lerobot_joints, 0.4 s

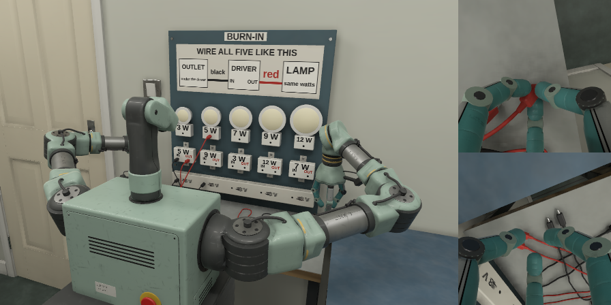R joints 97 55 -73 96 -141 138 42, 509 -349 134, 12 -1 -99, -60 80 -8, 24, tips 0 -20 147, 17 10 147, -17 10 147. L joints 110 53 -112 97 -105 108 111, 463 322 34, -17 -4 -98, -26 97 0, 8, tips 0 9 144, 11 -7 145, -12 -6 145. Torso joints 196. Base. Camera -504 -367 583, 91 32 -28, 34 -94 2
{"right_j1.pos": 97.4, "right_j2.pos": 55.0, "right_j3.pos": -72.8, "right_j4.pos": 96.1, "right_j5.pos": -140.9, "right_j6.pos": 138.1, "right_j7.pos": 41.7, "right_grip.pos": 17, "right_thumb_x.pos": 0.0, "right_thumb_y.pos": -19.8, "right_thumb_z.pos": 146.7, "right_index_x.pos": 17.2, "right_index_y.pos": 9.9, "right_index_z.pos": 146.6, "right_middle_x.pos": -17.2, "right_middle_y.pos": 9.9, "right_middle_z.pos": 146.7, "left_j1.pos": 110.3, "left_j2.pos": 53.2, "left_j3.pos": -111.6, "left_j4.pos": 97.3, "left_j5.pos": -105.2, "left_j6.pos": 108.1, "left_j7.pos": 111.3, "left_grip.pos": 6, "left_thumb_x.pos": 0.0, "left_thumb_y.pos": 9.2, "left_thumb_z.pos": 144.0, "left_index_x.pos": 11.3, "left_index_y.pos": -6.5, "left_index_z.pos": 145.2, "left_middle_x.pos": -12.1, "left_middle_y.pos": -6.1, "left_middle_z.pos": 145.3, "t1.pos": 196.3, "forward.pos": 0.0, "left.pos": 0.0, "turn_left.pos": 0.0}

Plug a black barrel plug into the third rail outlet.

{"right_j1.pos": 97.3, "right_j2.pos": 55.0, "right_j3.pos": -72.7, "right_j4.pos": 96.1, "right_j5.pos": -140.9, "right_j6.pos": 138.0, "right_j7.pos": 41.7, "right_grip.pos": 17, "right_thumb_x.pos": 0.0, "right_thumb_y.pos": -20.0, "right_thumb_z.pos": 146.8, "right_index_x.pos": 17.1, "right_index_y.pos": 10.4, "right_index_z.pos": 147.0, "right_middle_x.pos": -17.0, "right_middle_y.pos": 10.4, "right_middle_z.pos": 146.9, "left_j1.pos": 117.8, "left_j2.pos": 54.7, "left_j3.pos": -120.8, "left_j4.pos": 103.8, "left_j5.pos": -114.9, "left_j6.pos": 117.0, "left_j7.pos": 120.0, "left_grip.pos": 0, "left_thumb_x.pos": 0.0, "left_thumb_y.pos": 2.9, "left_thumb_z.pos": 140.9, "left_index_x.pos": -6.7, "left_index_y.pos": -0.5, "left_index_z.pos": 135.2, "left_middle_x.pos": 5.3, "left_middle_y.pos": 0.3, "left_middle_z.pos": 135.7, "t1.pos": 196.8, "forward.pos": 0.0, "left.pos": 0.0, "turn_left.pos": 0.0}
